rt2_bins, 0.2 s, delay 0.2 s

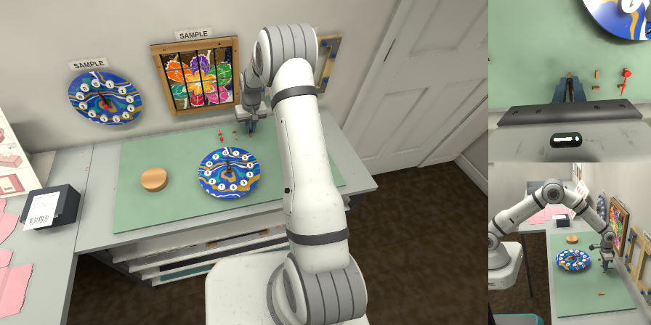R 674 35 49, 0 -1 -100, -11 99 -1, 13. Base. Head -7 53. Camera -2 141 748, 59 -7 -80, -12 -99 0

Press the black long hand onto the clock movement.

0 98 144 138 128 128 128 255 128 128 128 128 128
